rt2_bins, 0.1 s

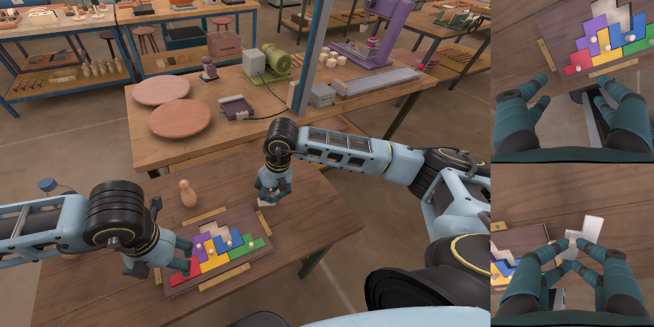R 416 -228 78, 0 0 -100, -11 -99 0, 6, tips 18 -10 130, 19 12 130, -19 4 128, -19 -7 128. L 314 75 131, 0 -1 -100, -32 -95 1, 70, tips 19 43 131, 19 -43 131, -19 -43 131, -19 43 131. Base. Camera 126 -30 604, 61 -24 -75, -37 -93 0

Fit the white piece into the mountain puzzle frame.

0 124 138 128 128 128 160 255 128 128 128 128 128 128 128 128 128 128 128 128 129 148 132 128 128 128 95 128 128 128 128 128 128 128 128 128 128 128 128 128 128 128
